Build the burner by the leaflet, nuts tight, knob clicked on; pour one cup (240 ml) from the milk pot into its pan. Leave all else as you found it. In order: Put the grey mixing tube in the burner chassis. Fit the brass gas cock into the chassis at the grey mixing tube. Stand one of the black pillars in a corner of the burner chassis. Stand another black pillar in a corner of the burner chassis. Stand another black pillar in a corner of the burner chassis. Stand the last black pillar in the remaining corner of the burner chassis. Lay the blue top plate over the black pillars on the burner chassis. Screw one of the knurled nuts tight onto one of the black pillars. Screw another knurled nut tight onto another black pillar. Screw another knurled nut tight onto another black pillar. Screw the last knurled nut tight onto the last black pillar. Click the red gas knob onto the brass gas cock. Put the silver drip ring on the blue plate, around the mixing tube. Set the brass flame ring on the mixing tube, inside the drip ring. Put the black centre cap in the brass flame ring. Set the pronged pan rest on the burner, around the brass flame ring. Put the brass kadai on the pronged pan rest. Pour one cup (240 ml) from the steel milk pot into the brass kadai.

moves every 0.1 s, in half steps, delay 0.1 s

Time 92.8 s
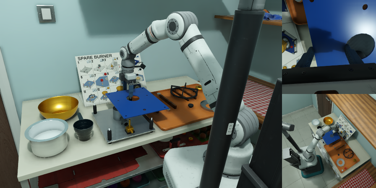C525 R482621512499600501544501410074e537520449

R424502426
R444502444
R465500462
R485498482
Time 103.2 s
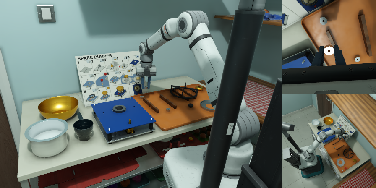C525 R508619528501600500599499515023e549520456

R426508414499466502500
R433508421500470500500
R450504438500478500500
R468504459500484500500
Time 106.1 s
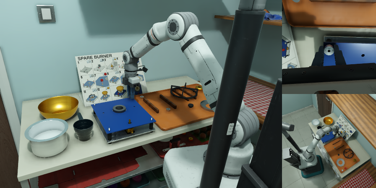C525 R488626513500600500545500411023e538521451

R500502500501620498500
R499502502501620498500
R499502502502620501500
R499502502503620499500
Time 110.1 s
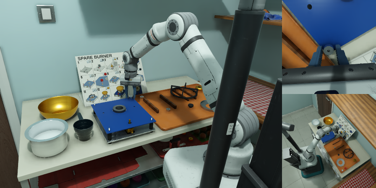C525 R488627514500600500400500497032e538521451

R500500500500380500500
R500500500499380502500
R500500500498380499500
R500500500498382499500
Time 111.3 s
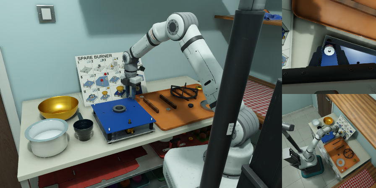C525 R488627514500600500581500442032e538521451

R501500498497382501500
R501500498498380499500
R500500500500388500500
R500498500499428502500
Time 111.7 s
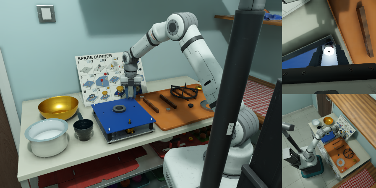C525 R488627513501600500598499520032e538521451

R500498500499470502500
hold
R500500500500500500492
hold
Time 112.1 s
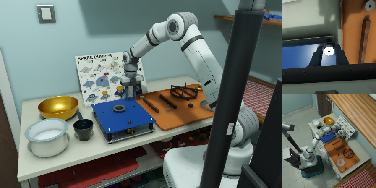C525 R488627513500600500591500542032e538521451

hold
R500500500500500500492
hold
hold
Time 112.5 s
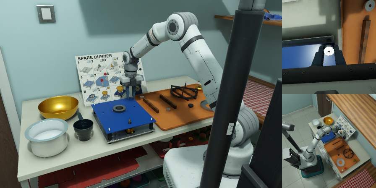C525 R488627513500600499591500542023e538521451

R500500500500508500492
R500500500501546498500
R500500500503588499500
R500500500503614499500
R500500500501618498500
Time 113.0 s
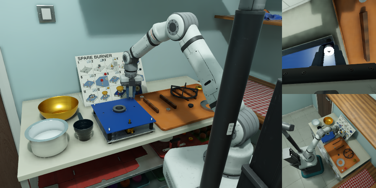C525 R488627514500600500599500513023e538521451

R500500500501618498500
R500500500501618498500
R500500500501620498500
R500500500501620498500
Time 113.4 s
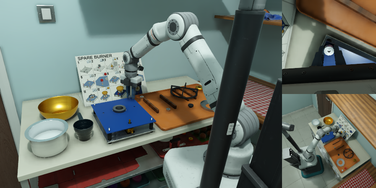C525 R488627513500600500577500436023e538521451

R500500500501620498500
R500500500501618498500
R500500500501618498500
R500500500501618498500
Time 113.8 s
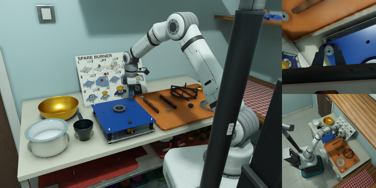C525 R488627513500600500505500400023e538521451

R499500502501620498500
R499500502501620498500
R499500502501618498500
R499500502503618499500
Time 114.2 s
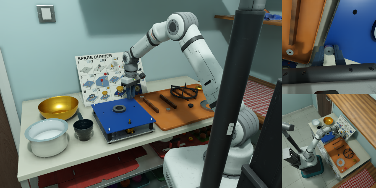C525 R488627513500600500429500429023e538521451

R499500502503620499500
R499500502503620499500
R499500502503618499500
R499500502501618498500
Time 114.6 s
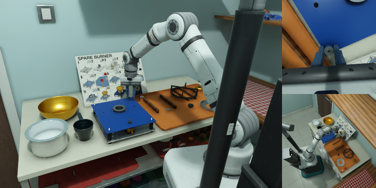C525 R488627513500600499400500504023e538521451

R499500502501618498500
R501500503501620498500
R502500501501620498500
R502500501501620498500
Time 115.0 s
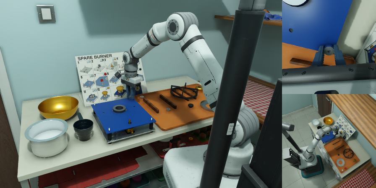C525 R488627513499600500435500576023e538521451

R502500501501618498500
R502500501501618496500
R502500501501618498500
R502500501501612498500
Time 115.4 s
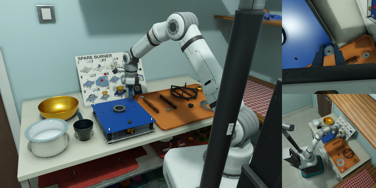C525 R488627513499600500512500599023e538521451

R500500500501574498500
hold
hold
R500500500500500500500
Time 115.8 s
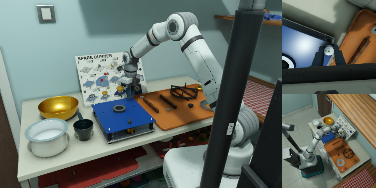C525 R488627513500600500561500579023e538521451

hold
hold
R500500500500500500510
R500500500500500500509
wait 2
R500498500500476500500
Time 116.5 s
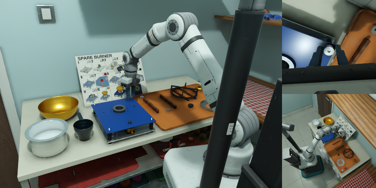C525 R488627513500600500561500579032e538521451

R500498500500432500500
R500500500500396500500
R501500498499382502500
R501500498499380502500
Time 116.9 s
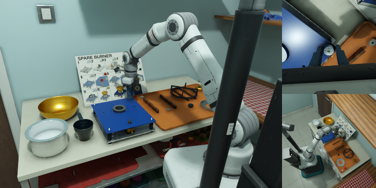C525 R488627514500600500525500597032e538521451

R502498501500382500500
R500500500500382500500
R500500500498382499500
R500500500497382501500
